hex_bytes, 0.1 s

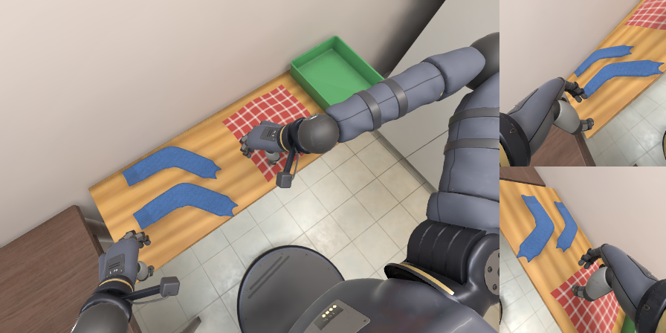R 22 606 249, 0 100 0, -89 0 46, 44, tips 15 18 124, 24 76 125, 6 77 125, -10 40 66, -21 39 60. L -241 606 5, 0 100 0, 39 0 -92, 44, tips 15 -18 124, 24 -76 125, 7 -76 125, -10 -40 66, -21 -39 60. Base. Camera 751, -1 94 34, 100 1 0

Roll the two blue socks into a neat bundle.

81182C81A8008008008C28008008008008008008008008008008008008008008007F67B781B7FF8007F29108007DE8007FE81F7FF8068117FD800800800800800800800800800
